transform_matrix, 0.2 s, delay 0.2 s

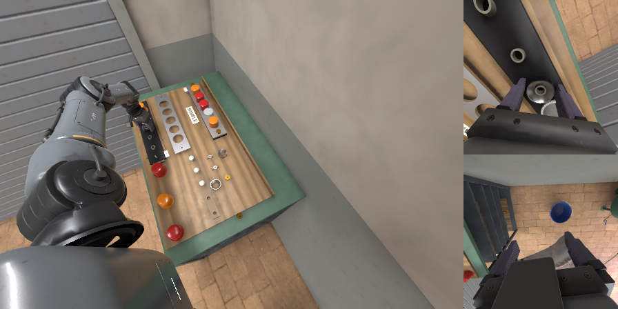R 363 -337 267, 0 0 -100, 0 -100 0, 94. L 148 832 40, 0 0 -100, -66 75 0, 60. Base. Head 55 61. Camera 197 54 831, 27 40 -87, 82 -57 0
right matrix: 1.000 0.000 0.000 0.363 0.000 -1.000 0.000 -0.337 0.000 0.000 -1.000 0.267; gripper: 0.094
left matrix: -0.750 -0.661 -0.001 0.148 -0.661 0.750 0.003 0.832 -0.001 0.003 -1.000 0.040; gripper: 0.060
base: 0.000 0.000 0.000
head: 0.968 1.065

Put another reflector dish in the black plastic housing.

left matrix: -0.768 -0.641 -0.001 0.155 -0.641 0.768 0.003 0.821 -0.002 0.003 -1.000 0.089; gripper: 0.066
